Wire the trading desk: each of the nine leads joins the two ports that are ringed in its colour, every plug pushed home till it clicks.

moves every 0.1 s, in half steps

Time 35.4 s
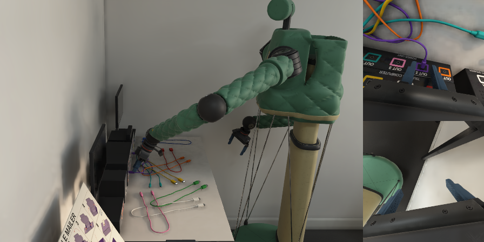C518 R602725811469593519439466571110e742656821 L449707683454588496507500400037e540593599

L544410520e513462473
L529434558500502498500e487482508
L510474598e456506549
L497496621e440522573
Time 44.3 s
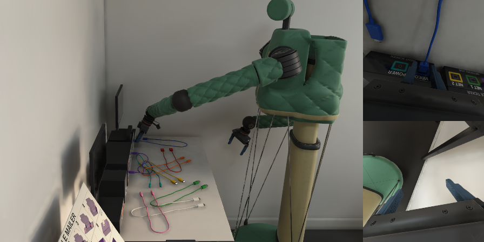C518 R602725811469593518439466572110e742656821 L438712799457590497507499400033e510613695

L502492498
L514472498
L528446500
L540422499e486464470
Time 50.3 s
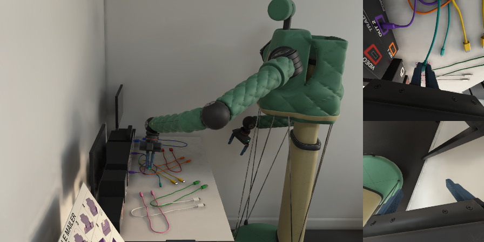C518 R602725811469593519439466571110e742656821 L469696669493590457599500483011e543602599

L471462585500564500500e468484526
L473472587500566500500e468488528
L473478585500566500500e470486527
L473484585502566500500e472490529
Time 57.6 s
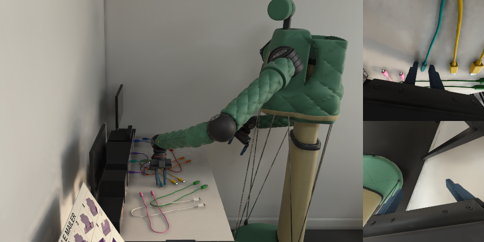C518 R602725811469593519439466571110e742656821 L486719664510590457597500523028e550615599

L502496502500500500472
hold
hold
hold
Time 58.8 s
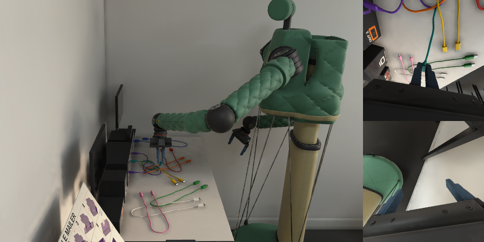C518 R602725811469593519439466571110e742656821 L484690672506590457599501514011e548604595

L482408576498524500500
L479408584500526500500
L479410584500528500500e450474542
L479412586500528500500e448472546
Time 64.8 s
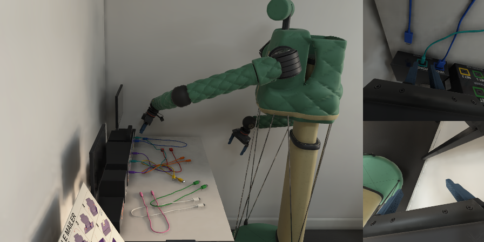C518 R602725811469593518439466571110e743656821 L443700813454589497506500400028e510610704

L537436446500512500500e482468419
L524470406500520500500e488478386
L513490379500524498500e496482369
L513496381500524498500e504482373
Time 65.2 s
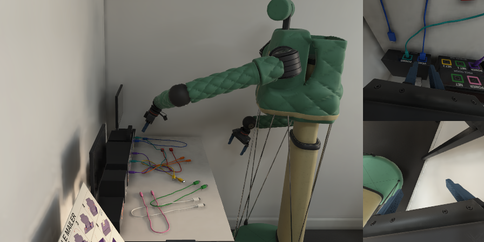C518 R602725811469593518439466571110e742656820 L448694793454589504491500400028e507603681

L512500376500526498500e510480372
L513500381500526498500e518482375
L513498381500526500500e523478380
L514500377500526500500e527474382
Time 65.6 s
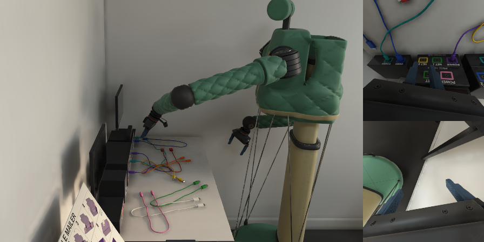C518 R602725811469593518439466571110e743656821 L451694771456589512474500403028e510598653

L513500381500524498500e530472391
L511500380500524498500e536472394
L513498385500526500500e539470400
L513498385498526500500e542468405
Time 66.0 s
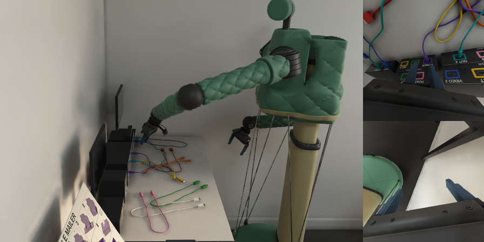C518 R602725811469593518439466571110e742656821 L453694742460589521454500411028e518591629

L513500383498526500500e546468407
L513498381500526500500e547464413
L513498383500526498500e549460417
L512498387500524498500e545462431
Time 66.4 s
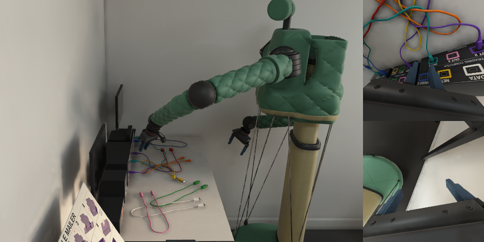C518 R602725810469593519439466571110e742656821 L456695716465589528438501422028e529583608

L513500385498524500500e546466435
L513498383498526500500e548462438
L513498383500526500500e550468442
L513498383500526500500e549474448
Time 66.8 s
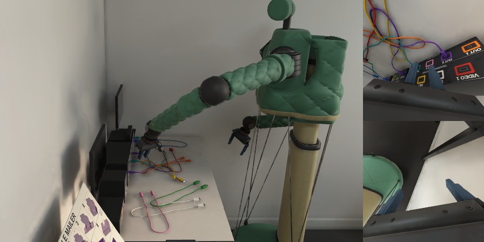C518 R602725811469593519439466571110e742656821 L458695690471589534424500435028e540575594

L513498383498526500500
L515496385498526500500
L515498385498526500500
L513498385500526500500
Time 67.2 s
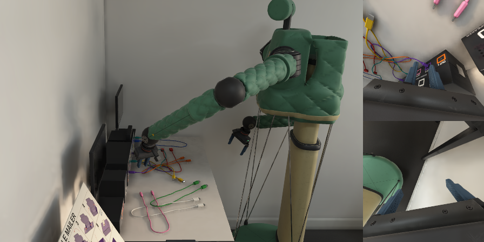C518 R602725811469593519439466571110e742656821 L461695664478590539413500450028e553573582

L513498381500526500500e557512461
L513502385498526500500e544508471
L512520403498524500500e526518485
L510542425500518500500
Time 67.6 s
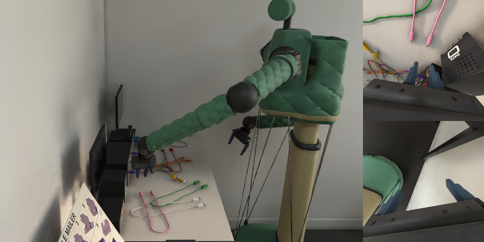C518 R602724811469593519439465571110e742656821 L463699641486590542406501467028e564576575

L506554454500510500500
L504554484
L502532502
hold
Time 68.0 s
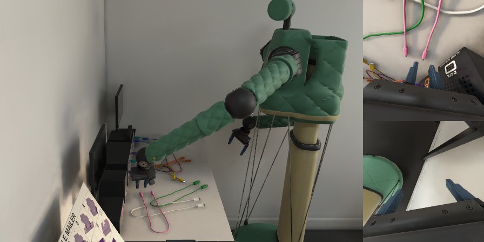C518 R602725811469593519439466571110e742656821 L463708637487590542405501469028e563582576

hold
L504494501
hold
hold
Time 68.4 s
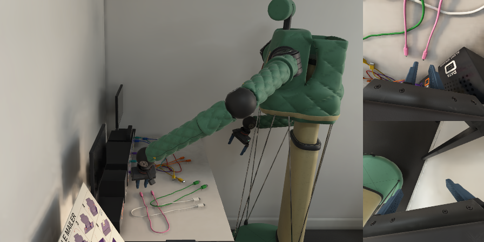C518 R602725811469593519439466571110e742656821 L463708637487590542405500469028e563582576

L501520504
L501542504498500500500e477522519
L501550504
L501542504
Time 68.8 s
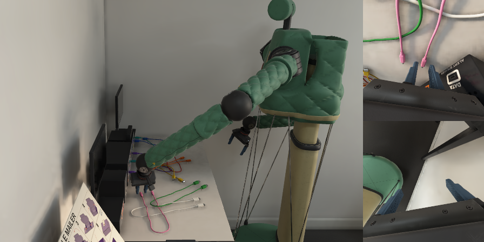C518 R602725811469593519439466571110e742656821 L463717637487590542405501469028e560585579

L504524502
L504504502
hold
hold
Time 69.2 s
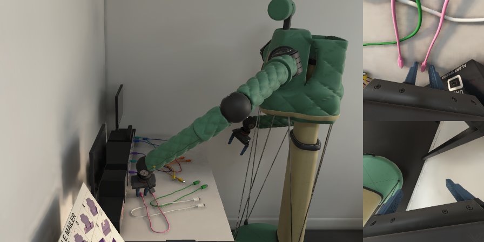C518 R602725811469593519439466571110e742656821 L463719637487590542405500469028e560587580

L502496502500500502472
hold
hold
hold
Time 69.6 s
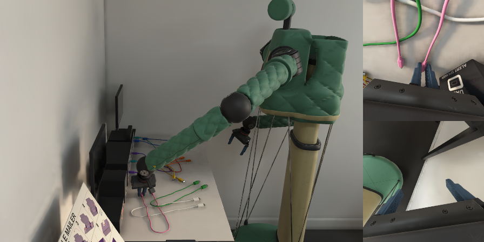C518 R602725811469593519439466571110e742656821 L463719637486590542405500469011e560587580

L502492502
L502466502
L502438500e508470487
L504416499
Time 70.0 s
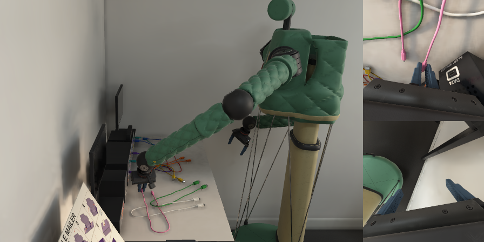C518 R602725811469593519439466571110e742656821 L463711637486590542405500469011e561584578

L506402497500494500500
L513392490502482500500
L519388480502472500500e562450459
L526388471504464501500e574450457
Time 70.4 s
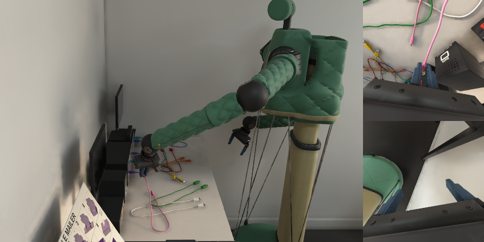C518 R602725811469593519439466571110e742656821 L466689634479589540411499455011e572573570

L529384465506456503500e588452455
L531382464506452503500
L531382466504454502500
L531384464504454502500
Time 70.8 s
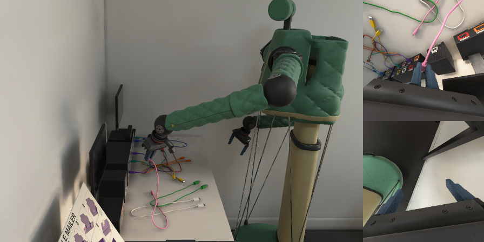C518 R602725811469593519439466571110e742657821 L471667626466588534429500430011e593565560

L531384464503454504500
L528384467503456504500
L524382469501458504500
L520380470501462504500
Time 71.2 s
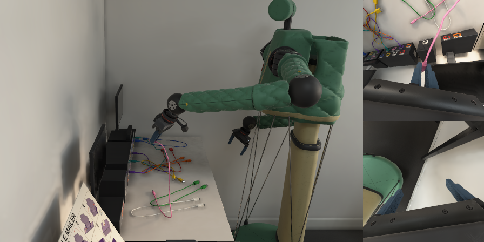C518 R602725811469593519439466571110e742657821 L478639617452586520459499409011e613563556

L519380474501466504500
L515376478501468504500
L512374481501470506500
L510374485501474506500
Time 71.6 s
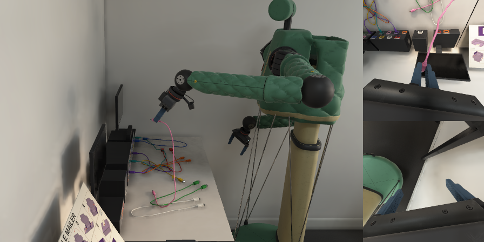C518 R602725811469593519439466571110e742657821 L481612612446583509482499402011e623563554

Re499500496 L506372487501478506500e512504500
L501376492499482504500e500504500
L499366494499484506500
L496368498499486506500
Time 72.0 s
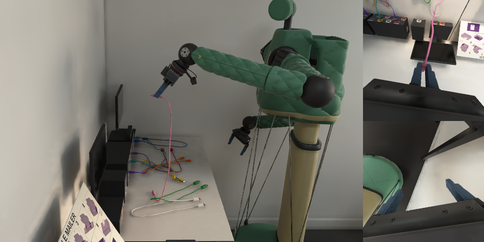C518 R602725811469593519439466571110e742657821 L481586610442581502495499400011e624562554

L494376501499490506500
L492370501499492506500
L494372501499492504500
L494372499501490504500
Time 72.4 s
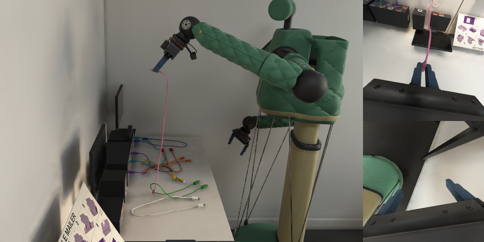C518 R602725811469593519439466571110e742657821 L479559610439579498502499400011e617559555

L497378492499492506500
L513402461499494506500
L526430437499494504500
L522464450
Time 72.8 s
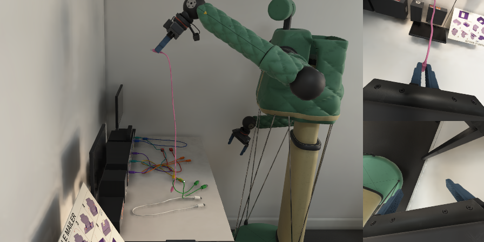C518 R602725811469593519439466571110e742657821 L481541600436577496506500400011e615557555

L510486485
hold
hold
hold
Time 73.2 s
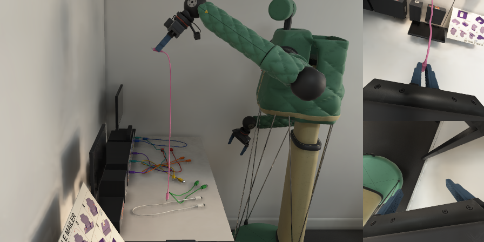C518 R602725811469593519439466571110e742657821 L481540600437577495507499400011e615556555

hold
L508496501
hold
hold
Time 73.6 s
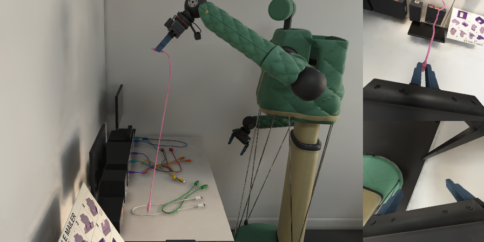C518 R602725811469593519439465571110e742657821 L482540599436577495507499400011e616557555

hold
hold
hold
hold
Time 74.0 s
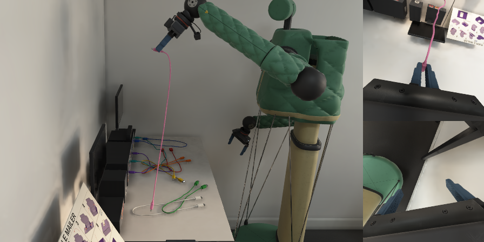C518 R602725811469593519439466571110e742657821 L481540600437577495507499400011e616557555

hold
hold
hold
L511542491501500496500
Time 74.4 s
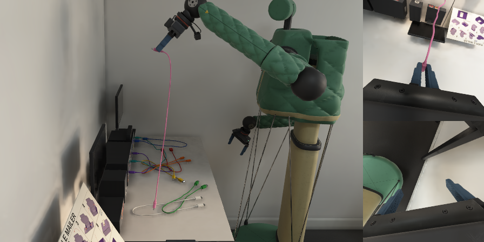C518 R602725811469593519439466571110e742657821 L482541599437577495506499400011e616557555

L518588482501500492500
L512608500501500490500e535524494
L500610528500500488500e506512497
L490610547500500488500e494504501
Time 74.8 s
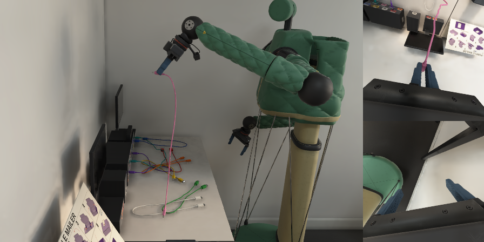C518 R602724810469593519439465571110e742657821 L483566601443582495507499400011e621561555

L487608555501500490500e488498502
L486606561501500492500e480498501
L488602567501500494500
L485594571501500496500
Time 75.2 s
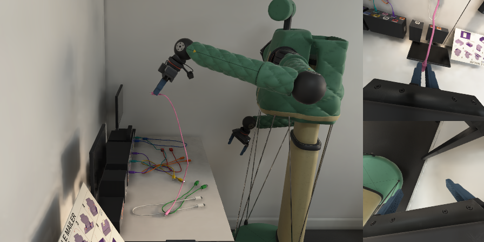C518 R602725811469593519439466571110e742657821 L479589614448585496507499400011e616560555

L482590576501502496500
L480588580e442494511
Re499498496 L480588580500500498500e438490514
L482588580500500498500
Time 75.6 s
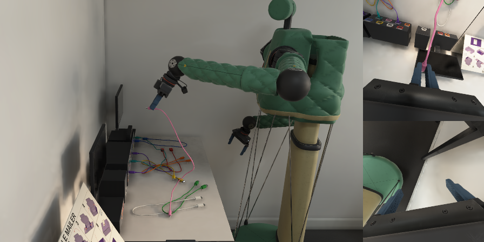C518 R602725811469593519439466571110e742656821 L474610630450586496507499400011e604558558

L480586580500500498500
L482588578
L482590578500500498500
Re499504496 L482590580500500498500e413506533
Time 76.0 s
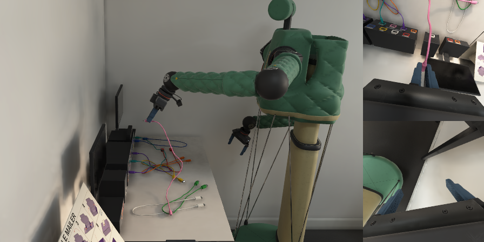C518 R602725811469593519439466571110e742656821 L469630647451587496507499400011e587559563

L480588580500500498500
L478588582500500498500
L480588578500500498500
L482588578500502498500e415522550
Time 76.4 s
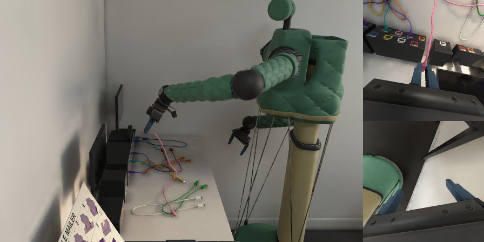C518 R602725811469593519439466571110e742656821 L464650664453588496507499400011e567563572

L482590578500500498500
L480586580500500498500
L480588580
L480588578500500498500e425546567
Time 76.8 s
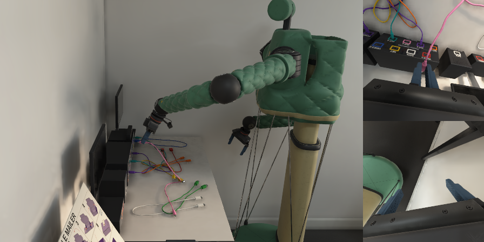C518 R602725811469593519439466571110e742657821 L459671681455589496507499400011e549571585

L482588576e426544573
L480586576500500498500e432546574
L481582574e440552573
L486568563500500498500e454548563
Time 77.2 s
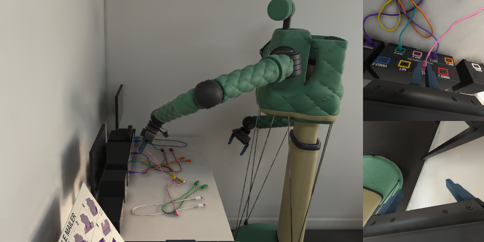C518 R602725811469593519439466571110e742656821 L454690697456590496507499400011e535581601

L490548545e468534546
L495522524
hold
hold
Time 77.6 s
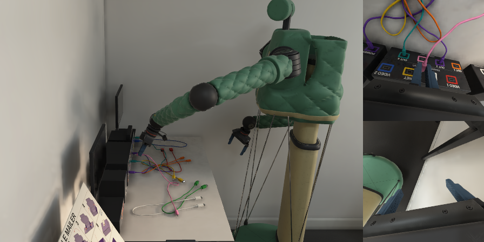C518 R602725811469593519439466571110e742656821 L453695701457590496507499400011e531585607

hold
hold
hold
hold
L500496502
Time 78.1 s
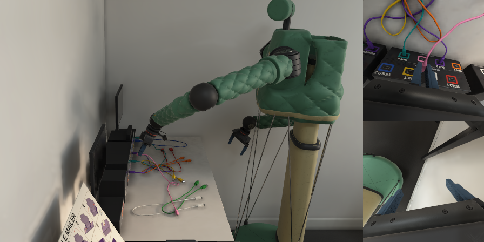C518 R602725811469593519439466571110e742656821 L453695701457590496507499400011e530585607

hold
hold
hold
L500524502
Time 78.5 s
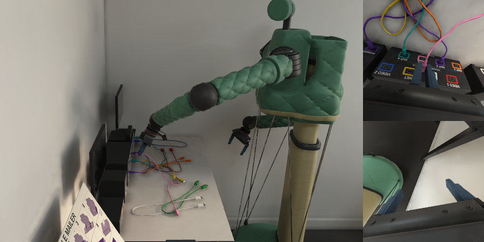C518 R602725811469593519439466571110e742656821 L453695701457590496507499400011e530585607

L498552502502500500500
L494572499e493538523
L490572499e491536527
L482552500500500500500
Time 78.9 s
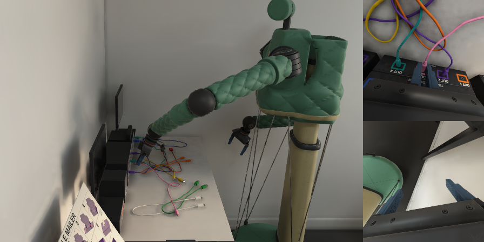C518 R602725811469593519439466571110e742656821 L451710701457590497507500400011e529592611

L478524499
L478504499
L484498500
L484496500
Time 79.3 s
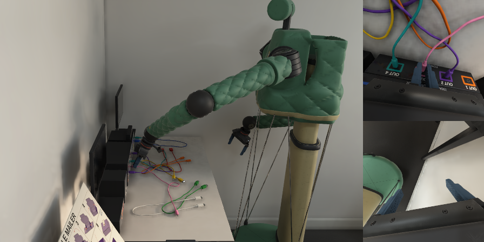C518 R602725811469593519439466571110e742656821 L446713701457590497507500400011e528594614

L482496500
L480496499
L480496499
L484496500
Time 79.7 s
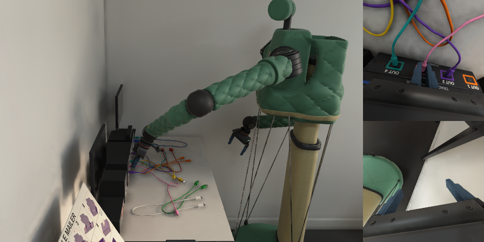C518 R602725811469593519439465571110e742656821 L445712701458591497507500400011e527595615

L486496500
L494496499
L502496500e500498498
L504496501e500496498
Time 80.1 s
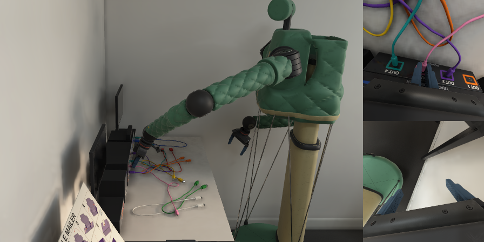C518 R602725811469593519439466571110e742657821 L445712701457590497507500400011e527594615

hold
L504496502
hold
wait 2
L504496502500500500517
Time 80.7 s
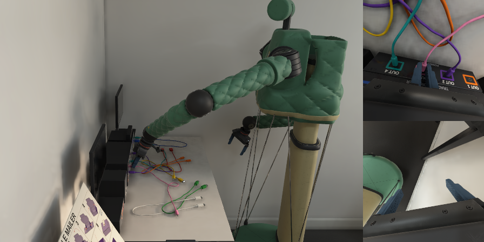C518 R602725811469593519439466571110e742656821 L445712701457590497507500400011e527594614

hold
hold
hold
hold
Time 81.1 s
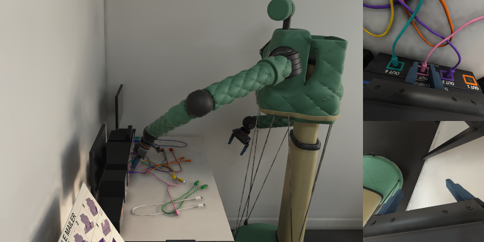C518 R602725811469593519439466571110e742656821 L445712701457590497507500400028e527594614

hold
L510484501
L522460501
L536434503e512468471
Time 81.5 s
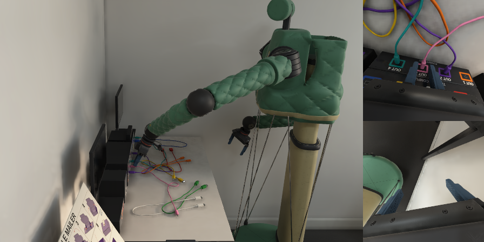C518 R602725811469593519439466571110e742656821 L448707701457590497507500400028e528593612

L546412502500498500500e515454464
L555420479500488498500
L558454437500470498500
L560482405501454496500e552496440
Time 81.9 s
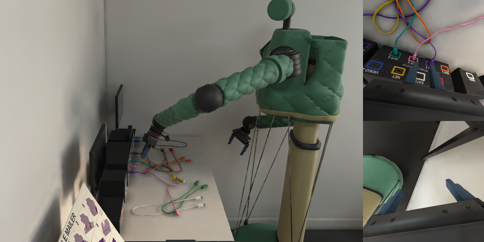C518 R602725811469593518439466571110e742656821 L460694692458591491522500402028e535585601

L558498392501448496500e554498442
L558504390501448496500e555498444
L558504392501448496500e557498447
L556500392500448498500e559492447
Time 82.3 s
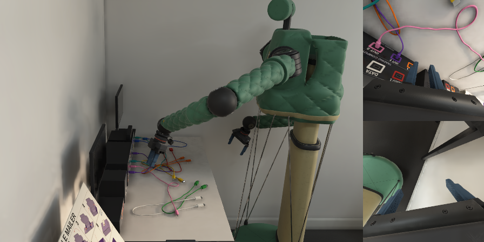C518 R602725810469593519439466571110e742656821 L472695668467592477558500418028e548585589

L556500394502448498500e561492449
L558500392502448496500e563492451
L558500388502448496500e564492454
L558500392502450498500e564488456
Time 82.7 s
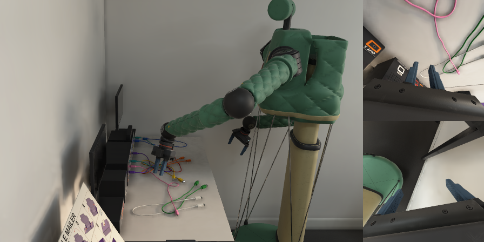C518 R602725811469593519439466571110e742656821 L484696644480593469584501446028e562582577

L558502394502450498500e564488460
L558504390502448498500e565488462
L555506396502450498500e563486466
L556504394502450500500e565488468
